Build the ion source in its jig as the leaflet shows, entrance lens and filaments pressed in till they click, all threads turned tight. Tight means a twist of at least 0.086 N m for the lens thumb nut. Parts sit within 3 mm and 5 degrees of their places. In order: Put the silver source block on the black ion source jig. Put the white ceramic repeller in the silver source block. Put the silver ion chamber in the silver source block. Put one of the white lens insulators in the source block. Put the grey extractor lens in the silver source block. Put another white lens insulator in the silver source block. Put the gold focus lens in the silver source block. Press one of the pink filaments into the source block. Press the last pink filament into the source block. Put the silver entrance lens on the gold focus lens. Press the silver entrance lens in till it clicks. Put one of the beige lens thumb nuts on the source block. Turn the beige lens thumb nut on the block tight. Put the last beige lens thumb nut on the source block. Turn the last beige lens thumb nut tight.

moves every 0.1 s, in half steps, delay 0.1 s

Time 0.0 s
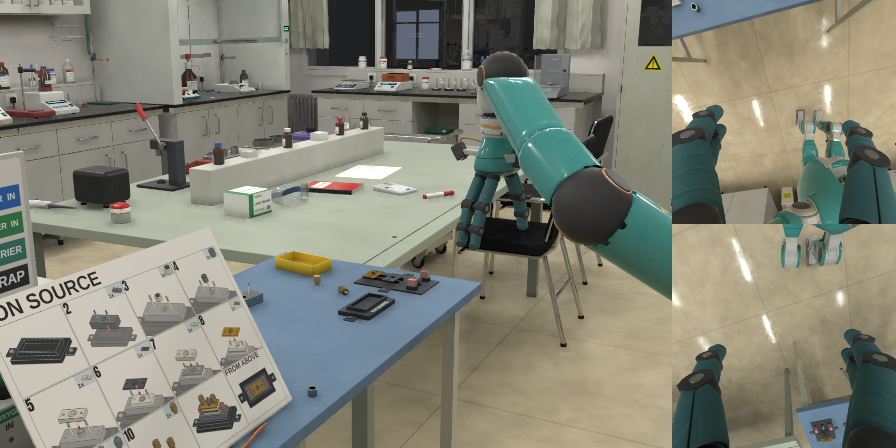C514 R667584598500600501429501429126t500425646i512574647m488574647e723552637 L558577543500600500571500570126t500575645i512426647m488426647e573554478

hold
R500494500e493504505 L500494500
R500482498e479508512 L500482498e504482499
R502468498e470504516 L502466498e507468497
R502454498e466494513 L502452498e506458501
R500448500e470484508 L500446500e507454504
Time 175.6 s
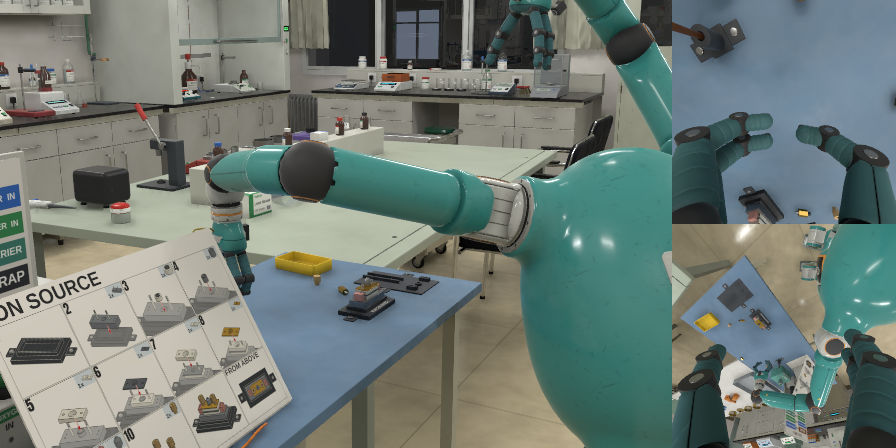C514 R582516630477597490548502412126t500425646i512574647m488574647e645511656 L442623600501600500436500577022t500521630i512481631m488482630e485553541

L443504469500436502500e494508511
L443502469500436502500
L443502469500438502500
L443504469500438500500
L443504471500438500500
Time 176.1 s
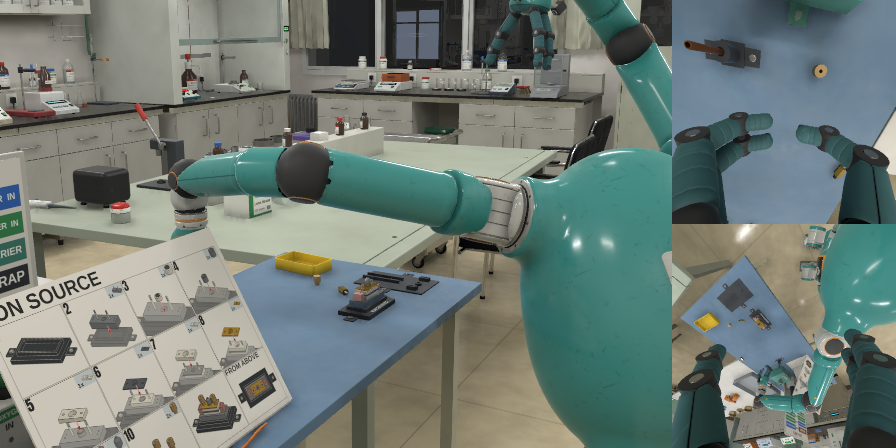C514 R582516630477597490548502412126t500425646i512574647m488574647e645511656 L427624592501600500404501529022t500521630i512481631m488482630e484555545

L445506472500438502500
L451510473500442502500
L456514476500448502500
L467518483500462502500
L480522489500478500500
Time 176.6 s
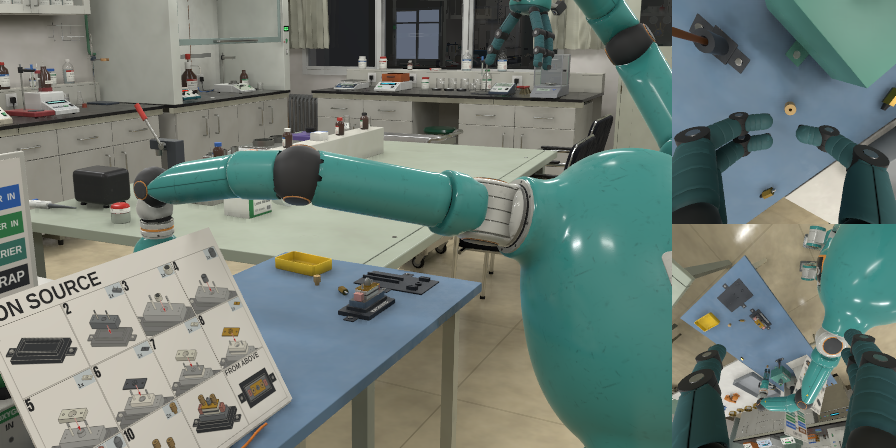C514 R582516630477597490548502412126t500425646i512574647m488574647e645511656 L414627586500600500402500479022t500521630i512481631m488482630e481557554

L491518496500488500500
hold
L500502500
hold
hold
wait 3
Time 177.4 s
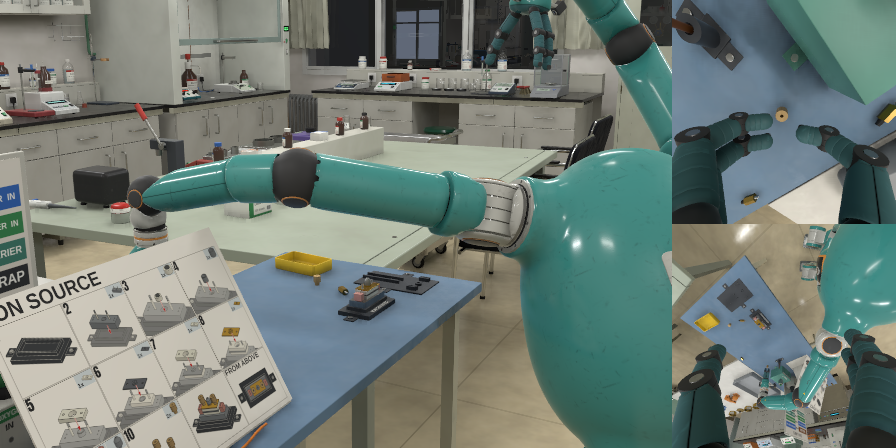C514 R582516630477597490548502412126t500425646i512574647m488574647e645511656 L413630585500600500403500474022t500521630i512481631m488482630e480558555

L502516500
L502534498500502502500
L500538498
L500530498
L500522500
L500516500
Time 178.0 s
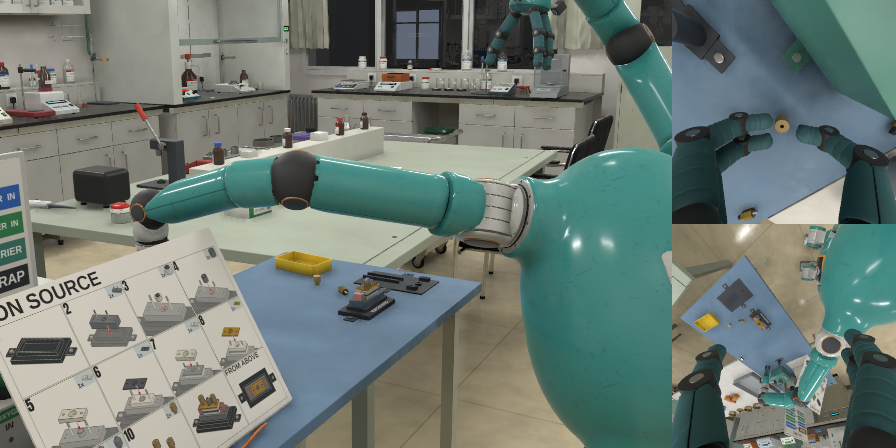C514 R582516630477597490548502412126t500425646i512574647m488574647e645511656 L413637585500600500403500475022t500521630i512481631m488482630e480560556

L500510500
hold
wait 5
Lt500495500i500505500m500505500
hold
Li500505500m500505500
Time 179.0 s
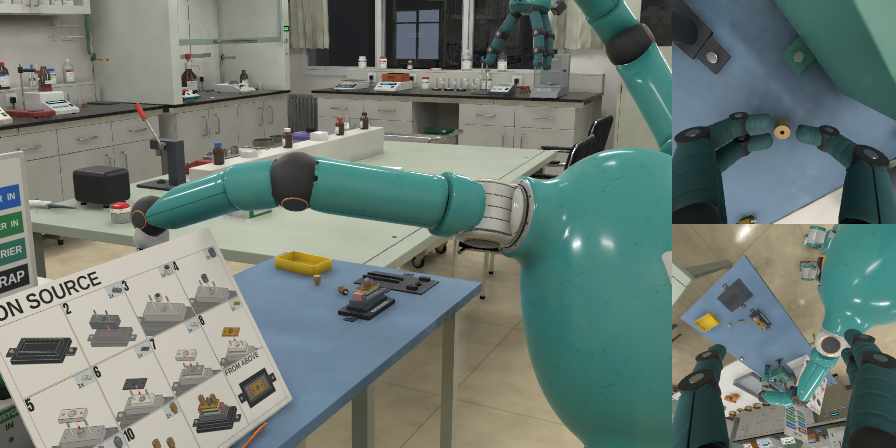C514 R582516630477597490548502412126t500425646i512574647m488574647e645511656 L413639585500600500403500475018t500518630i512483631m488483631e480560556

Lt500496500i500505500m500505500
Li500505500m500505500
Lt500497500i500505500m500505500
Lt500501500i500505500m500500499
Li500505500m500499500
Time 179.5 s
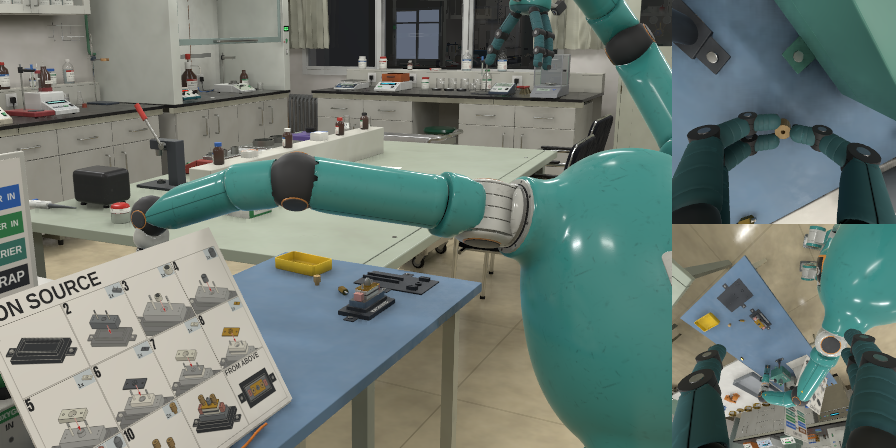C514 R582516630477597490548502412126t500425646i512574647m488574647e645511656 L413639585500600500403500475008t500514630i512490631m488489631e480560556

Li500505499m500499499
Lt500497498i500500499m500503499
Lt500496498
hold
hold
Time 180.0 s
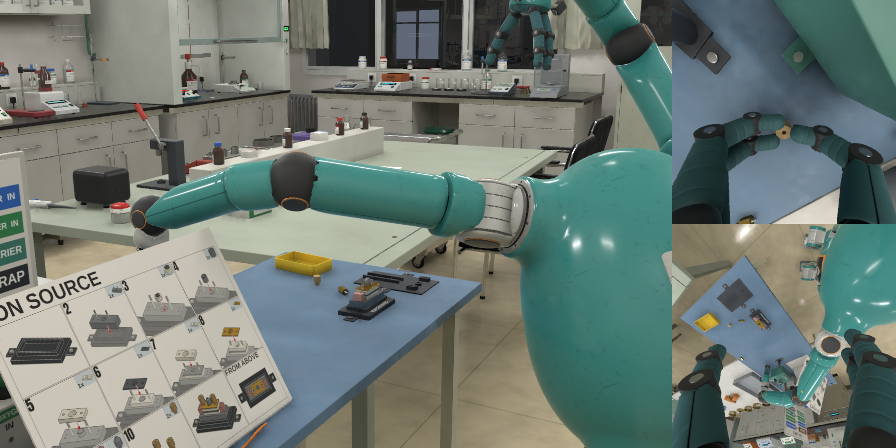C514 R582516630477597490548502412126t500425646i512574647m488574647e645511656 L413639585500600500403500475007t500514629i512492630m488489631e480560556

Li500501500m500503499
Li500502499m500504498
hold
hold
L507488504500504500500
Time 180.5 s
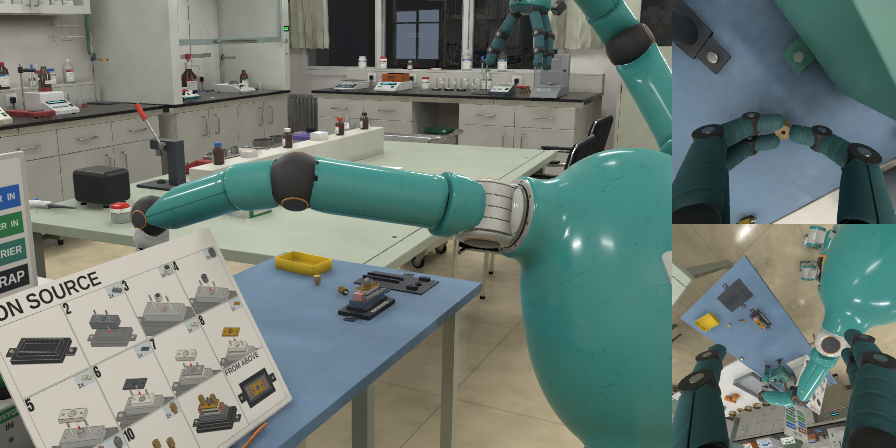C514 R582516630477597490548502412126t500425646i512574647m488574647e645511656 L413639585500600500403500475006t500514629i512492630m488489631e480560556

L520476511500510500500
L545474520500518500500
L569478531500526500500
L586478539500530500500
L593478545500534498500t500497499m500505497e516490452
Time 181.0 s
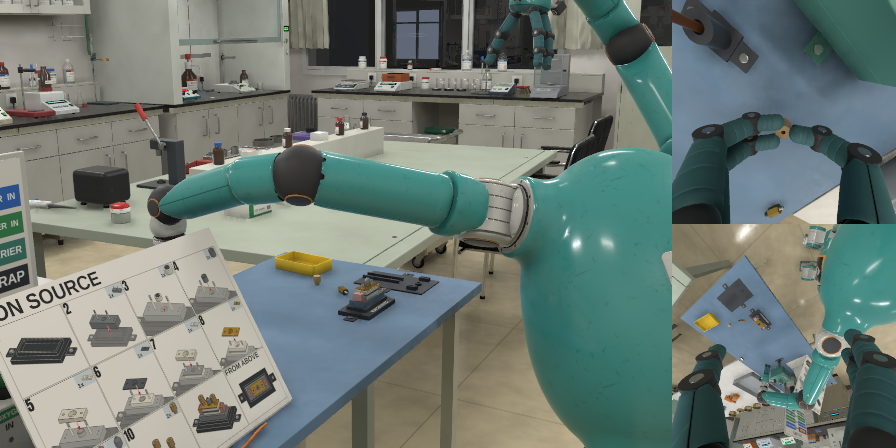C514 R582516630477597490548502412126t500425646i512574647m488574647e645511656 L425633590499600500400499490006t500514629i512492630m488489631e484554546

L597478545498536498500i500502499
L598478548500536498500
L599478542498534498500
L599478544500534498500
L597478545500536498500
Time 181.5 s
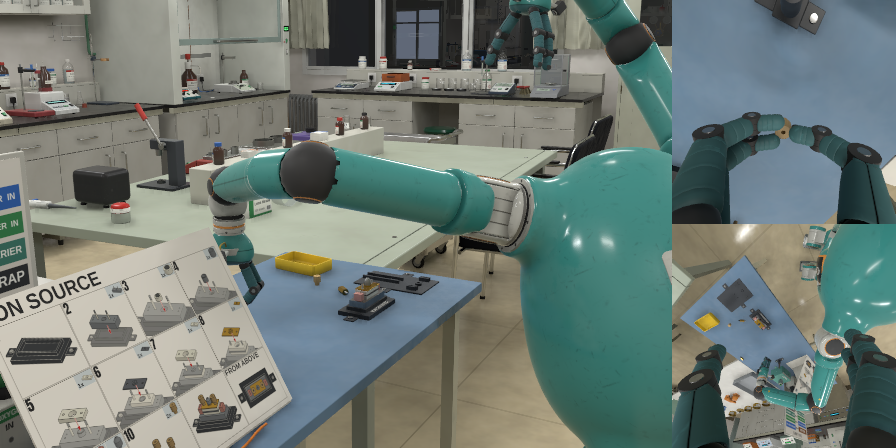C514 R582516630477597490548502412126t500425646i512574647m488574647e645511657 L448628601499600500402499520006t500514629i512492630m488489631e486553539

L597478545500536498500
L597478545500536498500e496504509
L599478546500536498500e492506519
L597478545498534498500e488506528
L597478545498534498500
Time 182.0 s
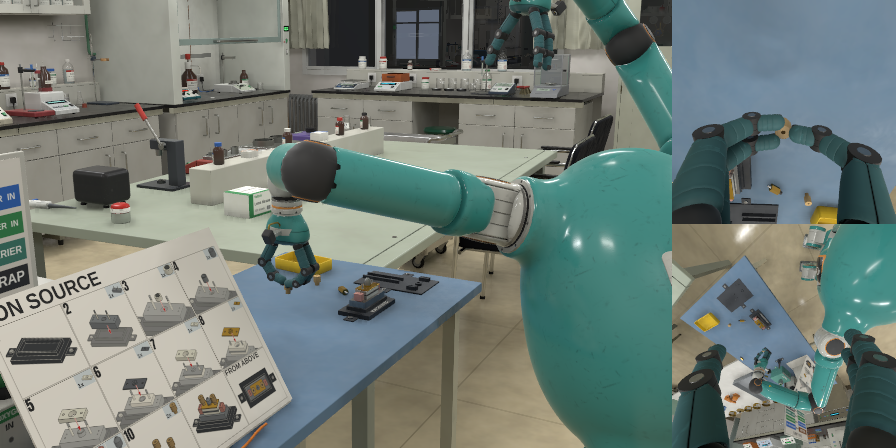C514 R582516630477597490548502412126t500425646i512574647m488574647e645511656 L477621614499600500415499553006t500514629i512492630m488489631e485553541

L599478546500536498500
L597478545500536498500i500501500m500506496
L593484543500534498500
L586492539500530498500
L558512527500522498500
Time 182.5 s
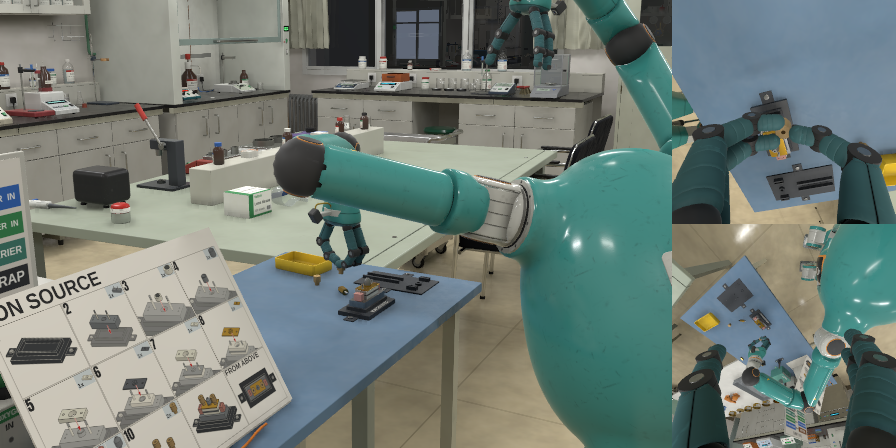C514 R582516630477597490548502412126t500425646i512574647m488574647e645511656 L502616626499600500437500577006t500514629i512492630m488489631e481553556

L530532515500512498500
L509536504
L502528500500502500500
L500516498
L500506500
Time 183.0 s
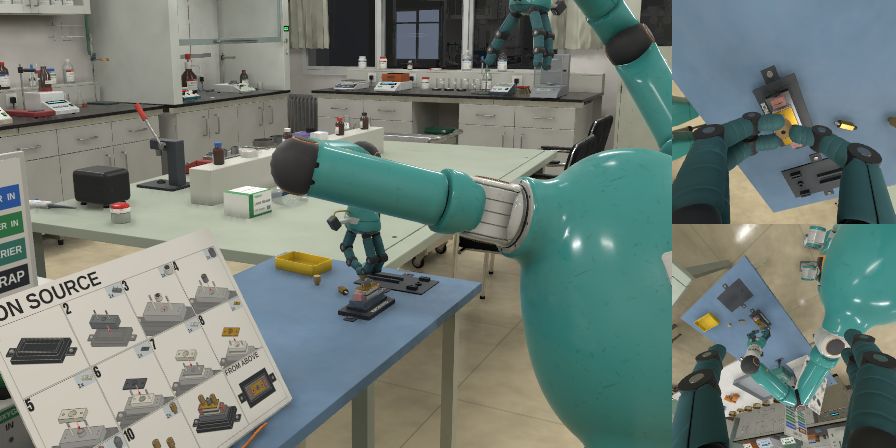C514 R582516630477597490548502412126t500425646i512574647m488574647e645511656 L508623629499600500443500583006t500514629i512492630m488489631e481555560

hold
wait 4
L500500498
hold
L502502498
hold
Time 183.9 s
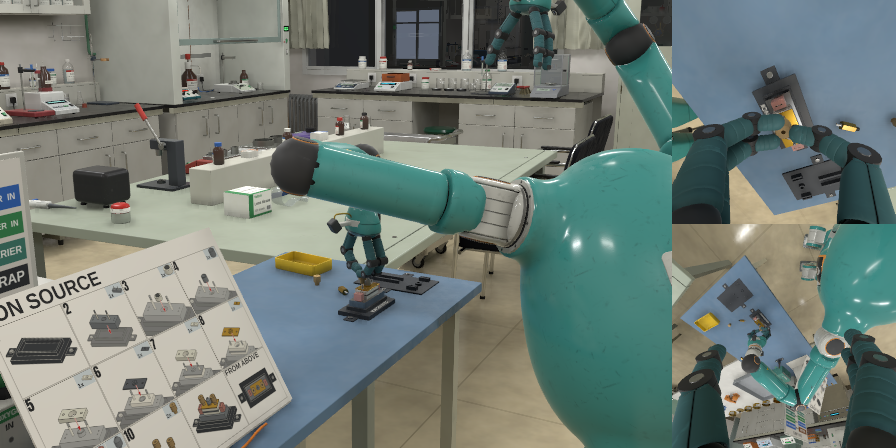C514 R582516630477597490548502412126t500425646i512574647m488574647e645511656 L508623628500600500443500582006t500514629i512492630m488489631e481555560

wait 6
L500502500
L500504500
L500506500
hold
L500504500
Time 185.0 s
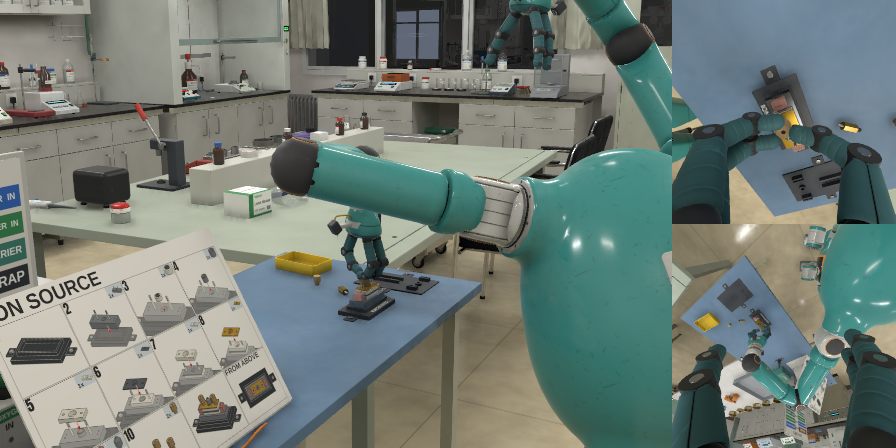C514 R582516630477597490548502412126t500425646i512574647m488574647e645511656 L508624628499600500443500582006t500514629i512492630m488489631e481555560

L500504500
L500506500
L500506500
L500506500
hold
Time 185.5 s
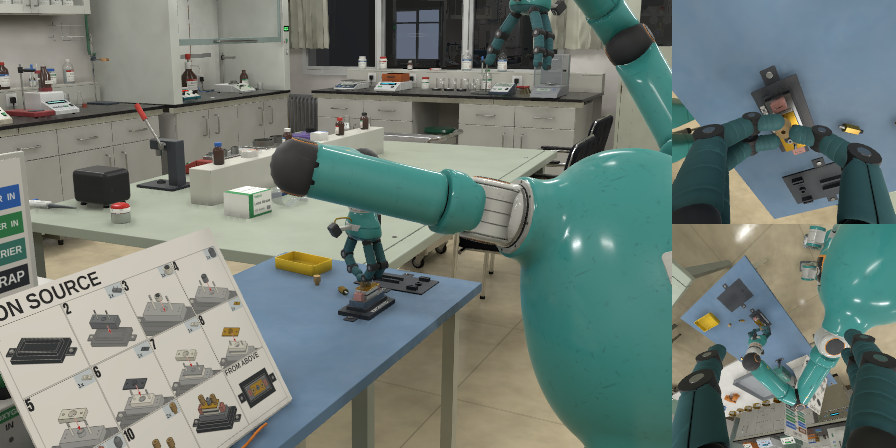C514 R582516630477597490548502412126t500425646i512574647m488574647e645511656 L508625628499600500443500582006t500514629i512492630m488489631e480555560

L500500500
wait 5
Lt500498500m500505498
L502500500t500499500m500502499
Lt500501500i500499500m500499500
Lt500502500i500498500m500498500
Lt500503500i500496500m500496500
Lt500505500i500495500m500495500
Li500491500
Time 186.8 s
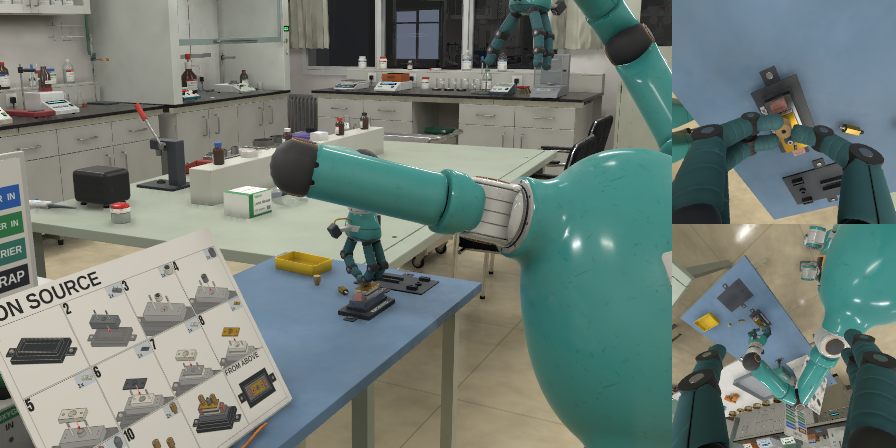C514 R582516630477597490548502412126t500425646i512574647m488574647e645511656 L508625628500600500443500582011t500516630i512490630m488487630e480555560

Lt500501500i500493500m500497500
Li500496500
hold
hold
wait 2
L500496500
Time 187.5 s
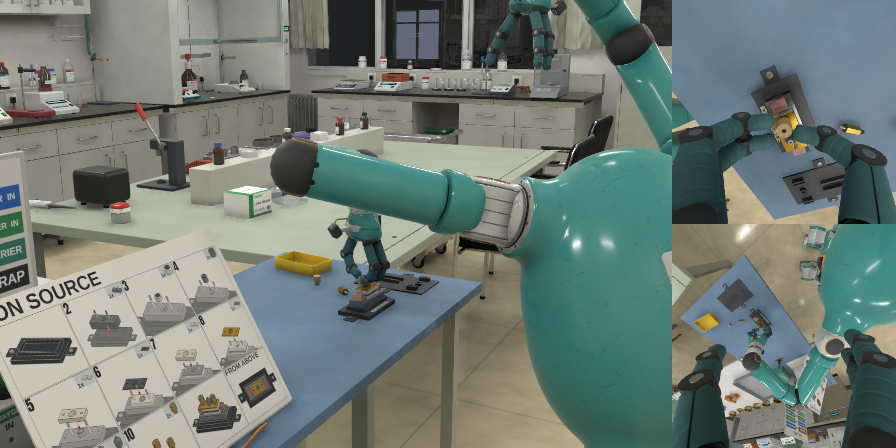C514 R582516630477597490548502412126t500425646i512574647m488574647e645511656 L509625628500600500443500582018t500518630i512483630m488483630e480555560

hold
L502498502500492500500
L505502507500482498500
L505502507500484498500
L503502503500494500500
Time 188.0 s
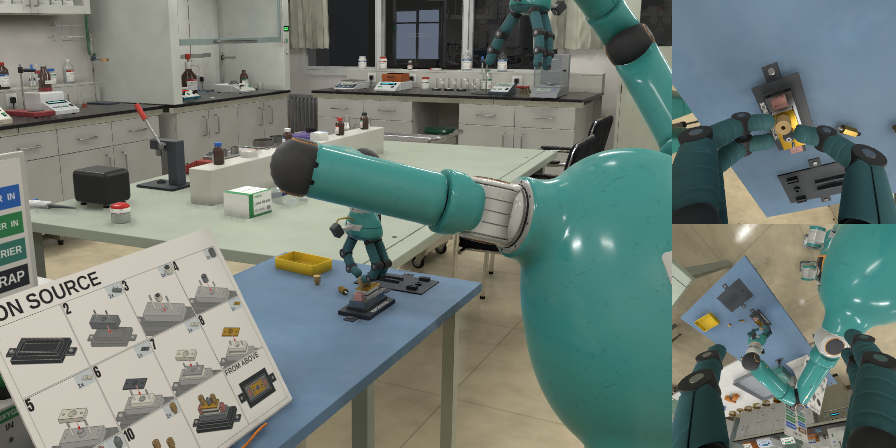C514 R582516630477597490548502412126t500425646i512574647m488574647e645511656 L509625629500600500436500577018t500518630i512483630m488483630e480555561

hold
L500500500
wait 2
Lt500497500i500502500m500501500
Lt500494500i500505500m500505500
hold
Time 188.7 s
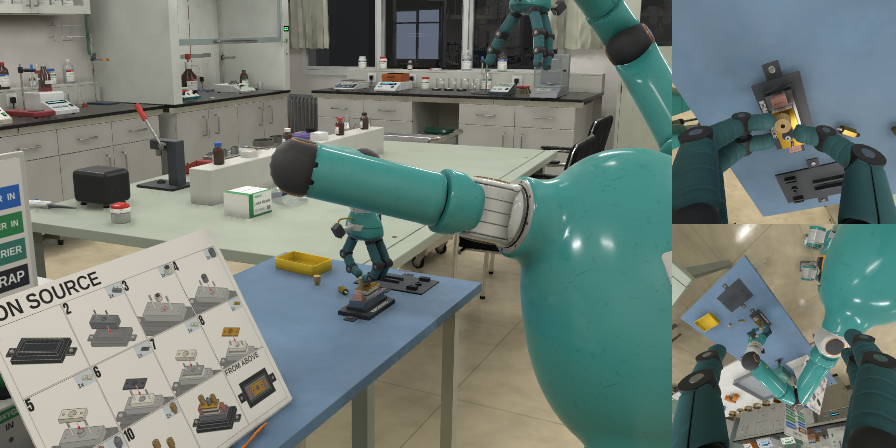C514 R582516630477597490548502412126t500425646i512574647m488574647e645511656 L509625629500600500436500577014t500516630i512485631m488484630e480555561

Lt500496500i500505500m500505500
Lt500501499i500501499m500500499
Lt500496496i500505497m500503498
Lt500491493i500509495m500507496
Lt500490493i500510494m500508496
Lt500489494i500512494m500507497
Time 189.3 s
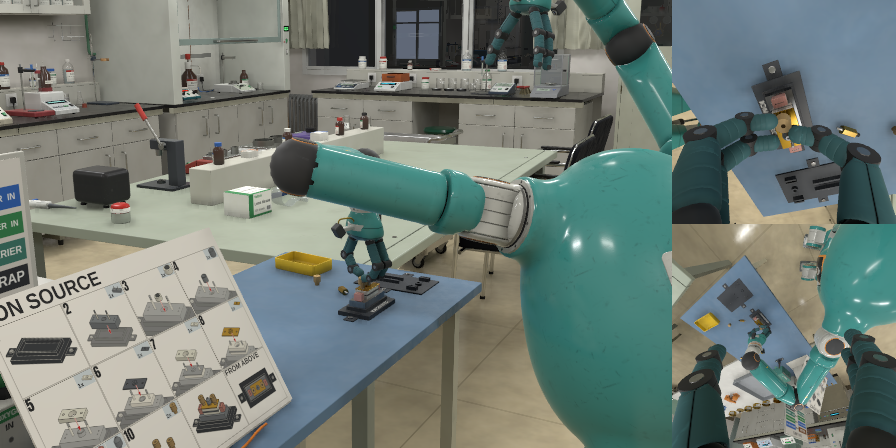C514 R582516630477597490548502412126t500425646i512574647m488574647e645511656 L509625629500600500436500577007t500513629i512486631m488491628e480555561

L500500498500532500500
L503500497500576500500t500491495i500512495m500501500
L501500494500600500500t500492495i500511495m500499501
L502500492500608500500t500493496i500510496m500498502
L499502494500610500500t500495497i500509496m500497502
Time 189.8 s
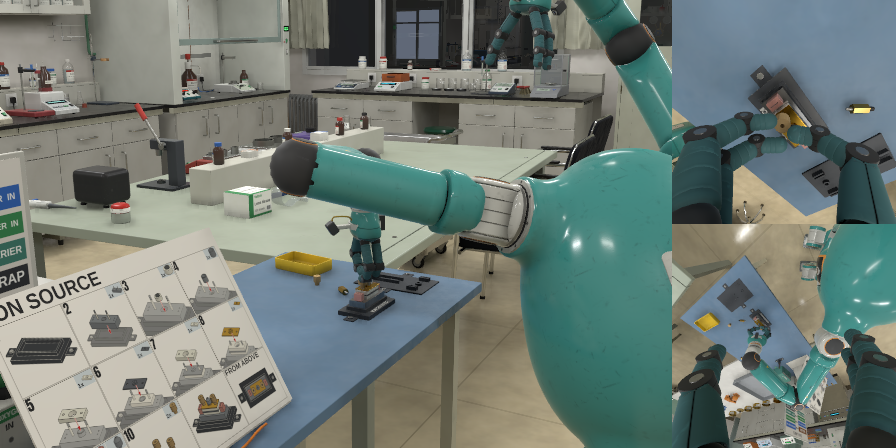C514 R582516630477597490548502412126t500425646i512574647m488574647e645511656 L510625629500600500486500599004t500512629i512485631m488496626e480555560

L499502494500610500500t500496497i500508496m500497502
L497502495500610500500t500496498i500507497
L497502495500610500500t500497498m500498501
L495500497500608500500
L495502497500608500500t500496498
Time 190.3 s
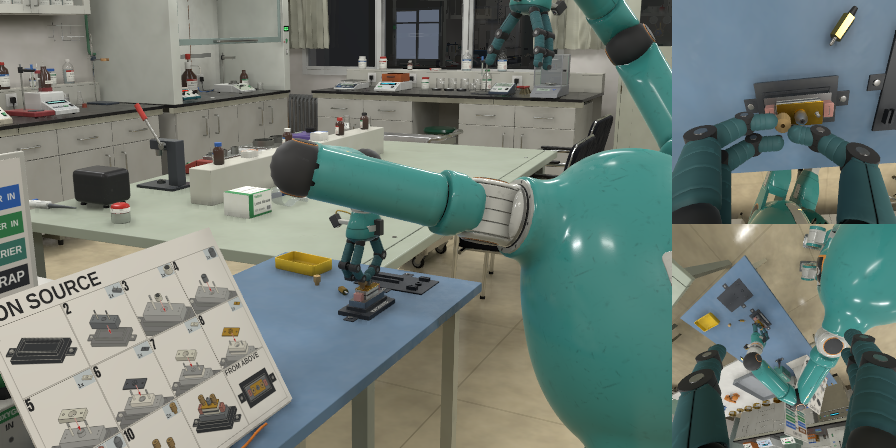C514 R582516630477597490548502412126t500425646i512574647m488574647e645511656 L509625627500600500577500564006t500512629i512486631m488492629e480555559

L494502499500610500500
L494500499500610500500i500507497
L494500501500610500500
L494502501500608500500t500495497
L495502503500610500500
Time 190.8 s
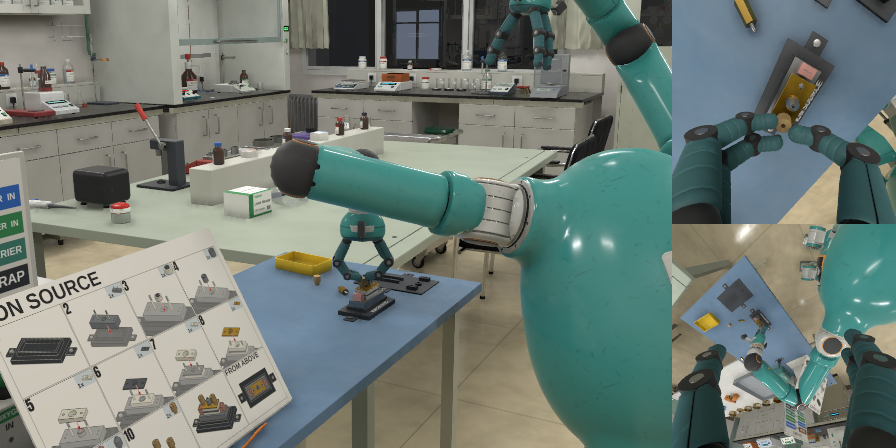C514 R582516630477597490548502412126t500425646i512574647m488574647e645511656 L508625627500600500595500469007t500513629i512486632m488492629e481555558

L495502503500610500500
L495500505500608500500
L497500505500610500500
L499502506500608500500
L499500506500608500500
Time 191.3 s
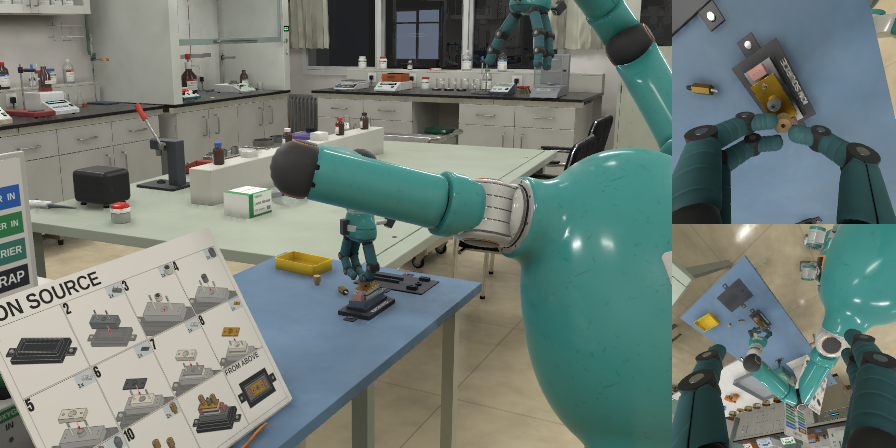C514 R582516630477597490548502412126t500425646i512574647m488574647e645511656 L507625628500600500525500403007t500513629i512486632m488492629e481556558

L499500504500576500500e503496505
L500500502500534500500
L500500502
hold
Lt500496498
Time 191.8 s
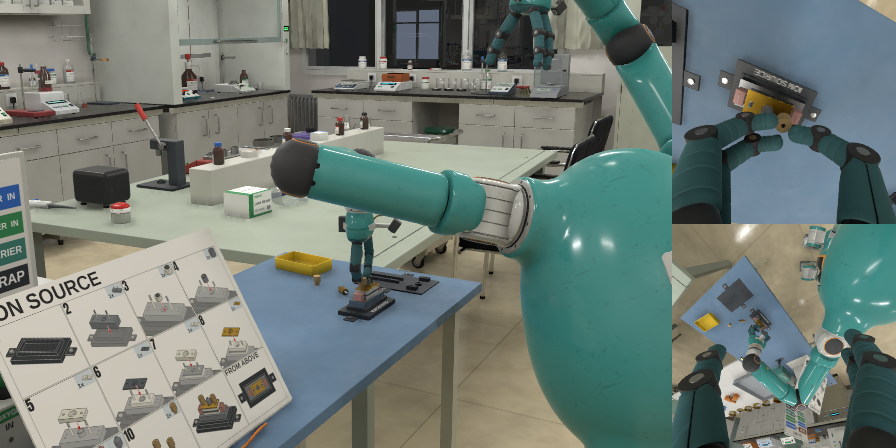C514 R582516630477597490548502412126t500425646i512574647m488574647e645511656 L507625628500600500481500402007t500513629i512486632m488492629e481555559

Lt500498499i500503499
L500498500t500501500i500499500
L500498500500468500500t500502500i500498500m500498500
L500498498500424500500t500504500i500496500m500496500
L501500494498398500500t500505500i500495500m500495500
L503500495500392500500i500497500m500494501
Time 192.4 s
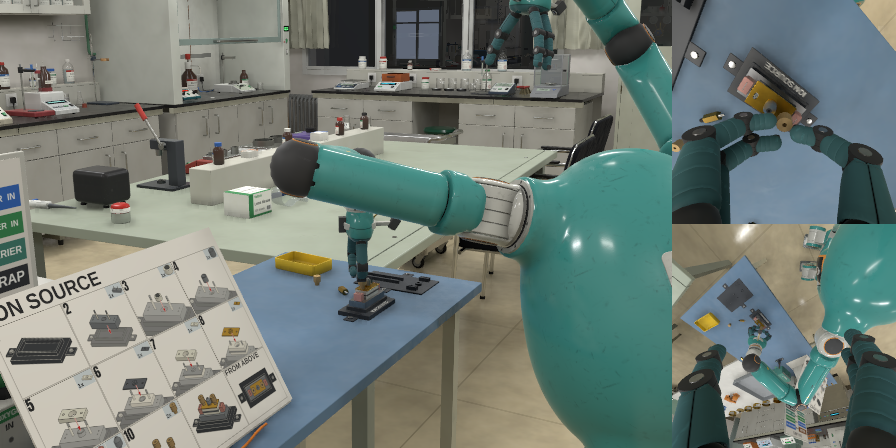C514 R582516630477597490548502412126t500425646i512574647m488574647e645511656 L507625628500600500527500404013t500516630i512483632m488489629e481555559

L503500497500390500500t500502500i500499499m500495501
L503500497500390500500i500501499m500496501
L504500499500390500500
L504500499500390500500m500498501
L504500499500390500500
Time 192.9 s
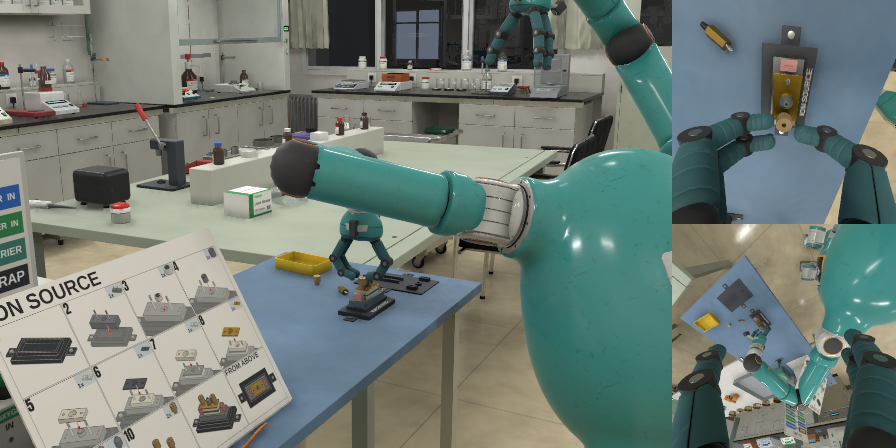C514 R582516630477597490548502412126t500425646i512574647m488574647e645511656 L508625627500600500596500471018t500518630i512483631m488484630e481555558

L504500499500388500500
L506500501500388500500
L505500503500390500500
L503500505500390500500
L503500503500390500500
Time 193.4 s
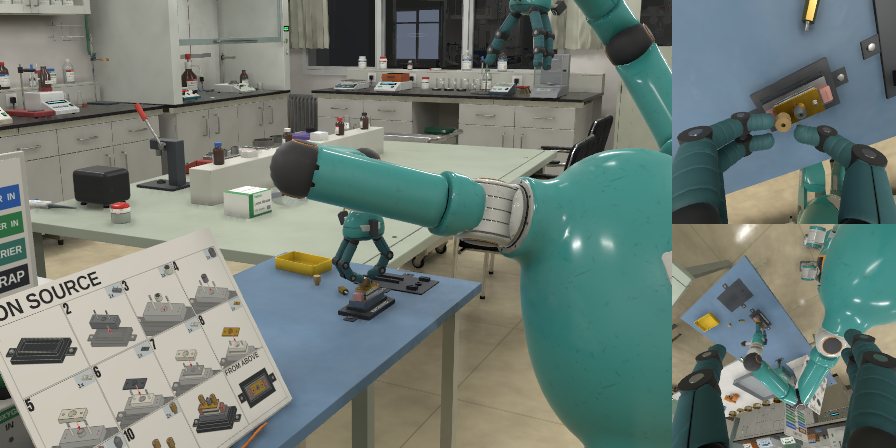C514 R582516630477597490548502412126t500425646i512574647m488574647e645511656 L509625627500600500574500567018t500518630i512483631m488483630e480556559

L503500505500388500500e501494504
L501500504500390500500
L499500506500390500500
L499502504500390500500
L499500506500390500500
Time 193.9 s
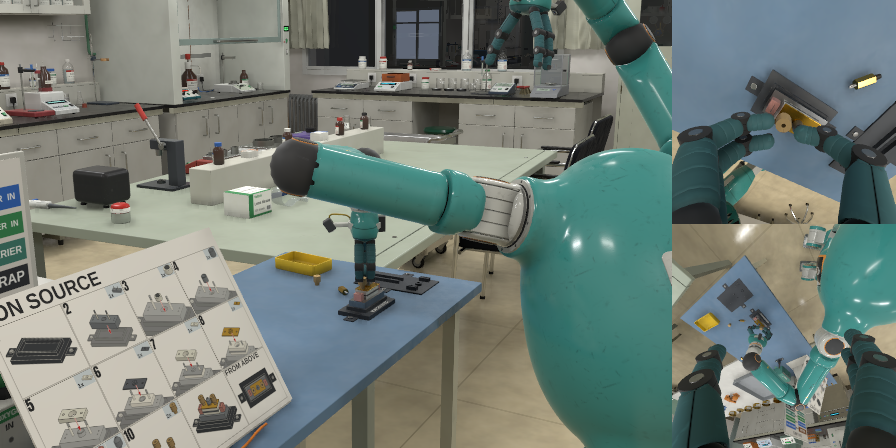C514 R582516630477597490548502412126t500425646i512574647m488574647e645511656 L509625629500600500482500598018t500518630i512483631m488483630e480555560

L497500503500390500500
L497500503500390500500
L497500503500388500500
L496500501500390500500
L494500501500390500500
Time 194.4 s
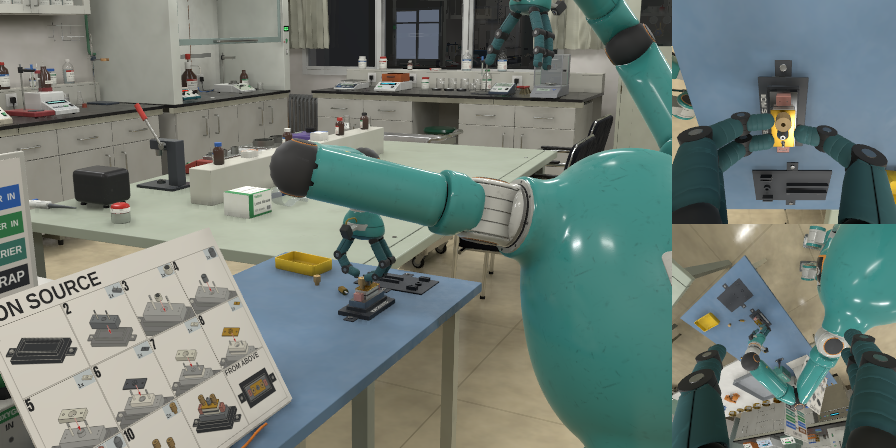C514 R582516630477597490548502412126t500425646i512574647m488574647e645511656 L509625629500600500407500536018t500518630i512483631m488483630e480556561

L494500499500390500500
L496500499500388500500
L496500499500390500500
L497502497500390500500
L497504497500422500500
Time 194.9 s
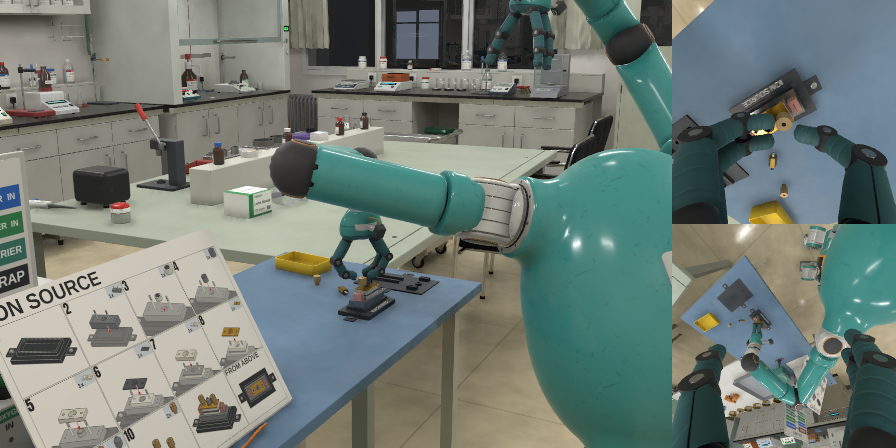C514 R582516630477597490548502412126t500425646i512574647m488574647e645511656 L507625629500600500421500439018t500518630i512483631m488483630e480556560

L498502500500466500500
L500500500
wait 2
Lt500498500i500502500m500501500
Lt500495500i500505500m500505500
Lt500495500i500505500
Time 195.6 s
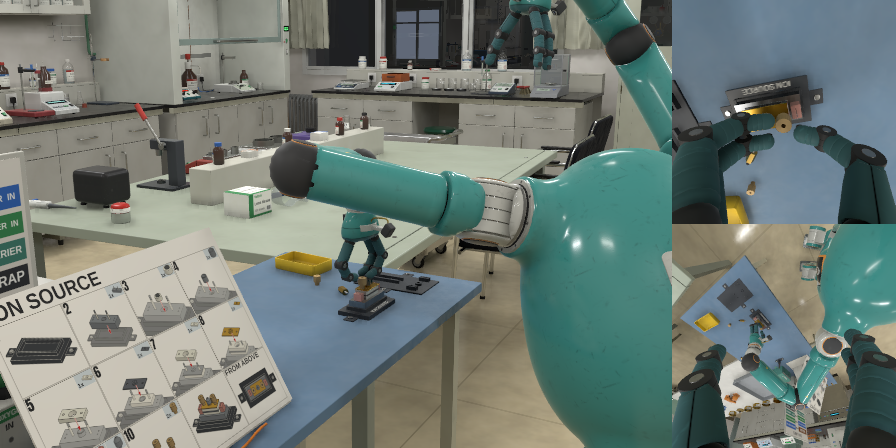C514 R582516630477597490548502412126t500425646i512574647m488574647e645511656 L507625629500600500430500428016t500517630i512484631m488484630e480556560

Lt500496500i500505500m500505500
Lt500497500i500501500m500504500
Lt500499498i500503498m500502499
Lt500495496i500507496m500504497
Lt500492494i500509495m500506496
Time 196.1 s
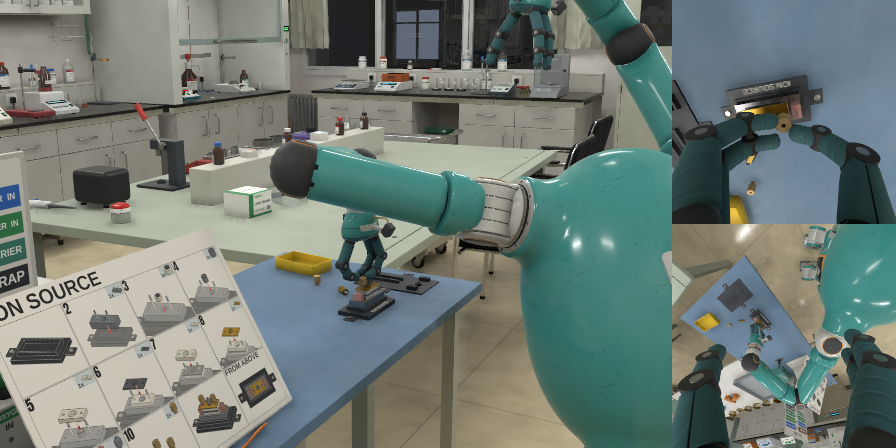C514 R582516630477597490548502412126t500425646i512574647m488574647e645511656 L507625629500600500430500428008t500514629i512486631m488490629e480556560

Lm500505497
Lt500491495i500510495m500504499
L500500500500502500500
L502500500500532500500t500492496
L503500503500576500500t500493496i500510496m500500501
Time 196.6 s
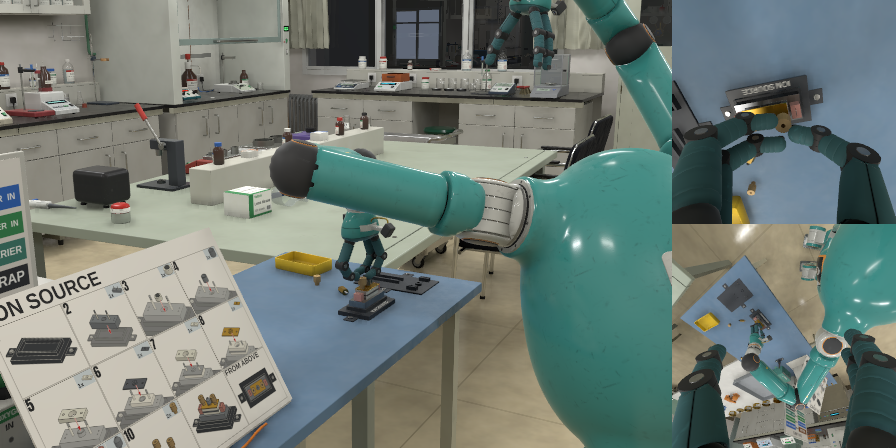C514 R582516630477597490548502412126t500425646i512574647m488574647e645511656 L507625629500600500424500435005t500513629i512486631m488495627e480556560

L505500503500602500500t500494497i500509496m500499501
L506500501500610500500t500495497i500508496m500498501
L506502501500610500500t500496497m500498501
L506502499498610500500t500497498i500507497m500497501
L506500499500610500500
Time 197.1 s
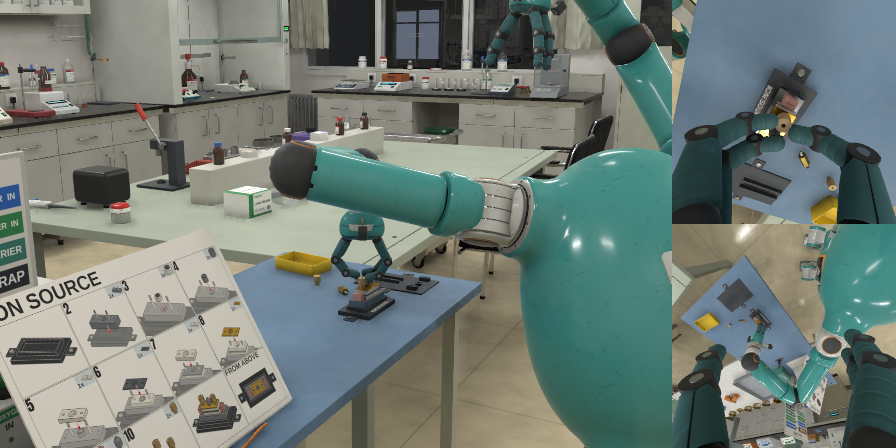C514 R582516630477597490548502412126t500425646i512574647m488574647e645511656 L509625629500600500404500526006t500513629i512487631m488493628e480556561

L504500499500610500500
L505500497500610500500t500496498
L503500497500610500500
L503500497500612500500t500495498i500507497m500501500
L501500496500610500500
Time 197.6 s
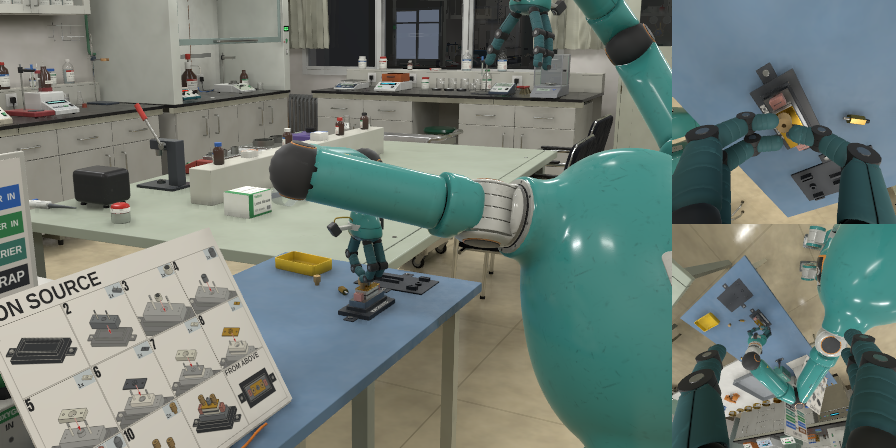C514 R582516630477597490548502412126t500425646i512574647m488574647e645511656 L510625629500600500462500593007t500513629i512487632m488492629e480557561

L501500496500608500500
L501502496500610500500
L499502496500610500500
L497502495500610500500t500496498
L497502495500610500500t500497498
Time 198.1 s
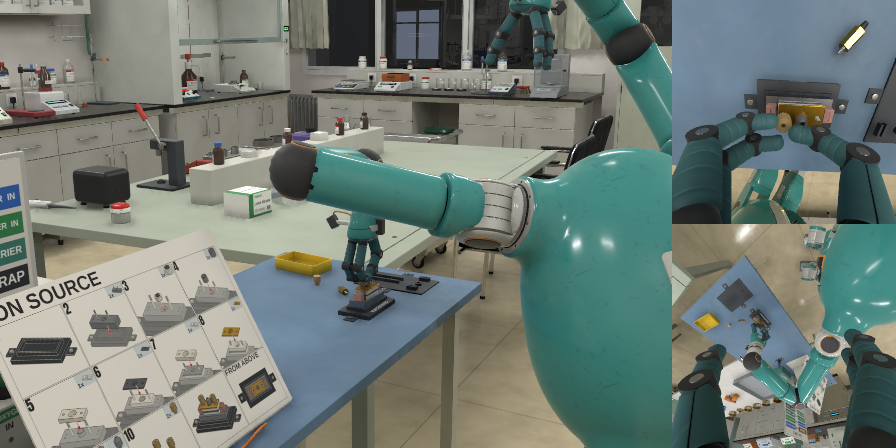C514 R582516630477597490548502412126t500425646i512574647m488574647e645511656 L509625627500600500566500575006t500513630i512486632m488493629e480556559

L497502497500612500500m500499500
L497500497500610500500
L494500499500610500500
L496500499500610500500i500507496
L496500501500612500500
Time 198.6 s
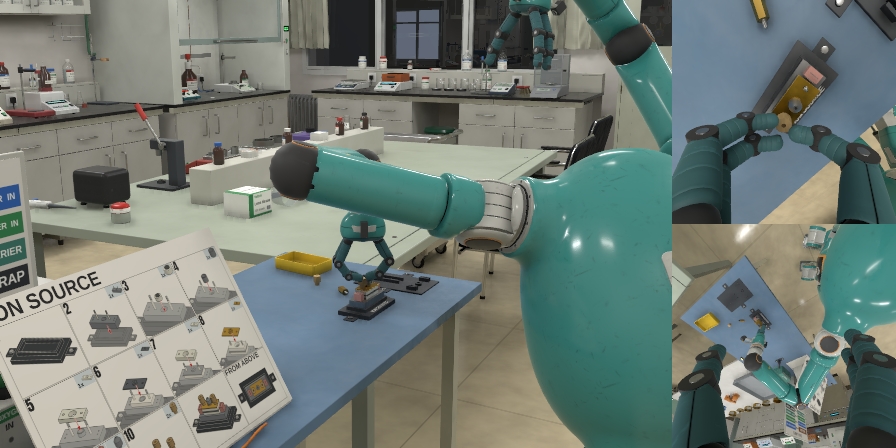C514 R582516630477597490548502412126t500425646i512574647m488574647e645511656 L508625627500600500598500483007t500513630i512487632m488492629e480556558

L496500501500610500500
L495500503500610500500t500496498m500501500
L495500503500610500500e503496505
L497500503500610500500i500507496
L497500503500610500500
